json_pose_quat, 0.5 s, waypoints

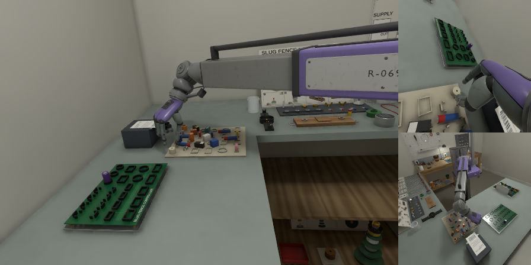R 771 -215 57, 0 0 -100, 52 85 0, 14, tips 15 24 122, 15 71 123, 7 36 86, -8 31 78, -18 32 70. Base. Camera 380 432 376, 37 -85 -38, -93 -36 -10
{"arm": {"position": [0.771, -0.215, 0.057], "rotation": [0.002, 0.272, 0.962, 0.001], "gripper": 0.014, "thumb": [0.015, 0.024, 0.122], "index": [0.015, 0.071, 0.123], "middle": [0.007, 0.036, 0.086], "ring": [-0.008, 0.031, 0.078], "little": [-0.018, 0.032, 0.070]}, "base": [0.000, 0.000, 0.000]}

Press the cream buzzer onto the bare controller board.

{"arm": {"position": [0.771, -0.213, 0.030], "rotation": [-0.002, 0.272, 0.962, -0.004], "gripper": 0.007, "thumb": [0.015, 0.029, 0.122], "index": [0.015, 0.065, 0.122], "middle": [0.006, 0.035, 0.086], "ring": [-0.008, 0.031, 0.077], "little": [-0.018, 0.032, 0.071]}}
